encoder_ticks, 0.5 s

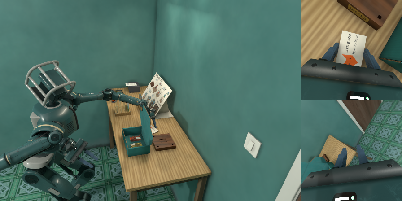R joints 76 126 -42 141 -91 62 73, 322 -436 271, 79 -21 -58, -51 -76 -41, 30. L joints 87 27 -98 46 -61 58 -49, 681 174 16, 28 -47 -84, -86 -51 0, 73. Torso joints 272. Base. Camera 477 -1218 1029, 12 87 -48, 99 -11 5
2914,3476,1566,3648,1016,2759,2878,30,3042,2352,935,2574,1352,2702,1496,73,272,0,0,2048

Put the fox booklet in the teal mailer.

2953,3405,1438,3607,1083,2602,2648,30,3115,2440,925,2702,1331,2719,1595,64,272,0,0,2048
